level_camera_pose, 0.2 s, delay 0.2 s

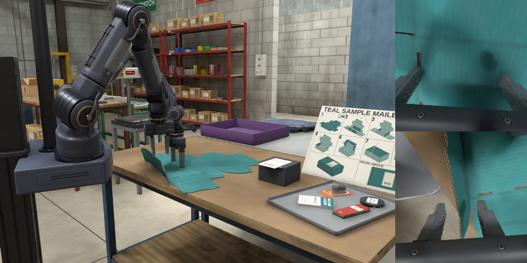R -153 330 1305, 1 100 4, 95 -2 30, 43. L -99 428 1488, 0 100 0, 39 0 -92, 109. Base. Camera 443, 0 19 98, 100 2 0
R462583576501600504595498530043 L475607622500600500539500408109 B500500500

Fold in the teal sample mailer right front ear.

R460583569488599512599512506024 L475609622500600500538500407109
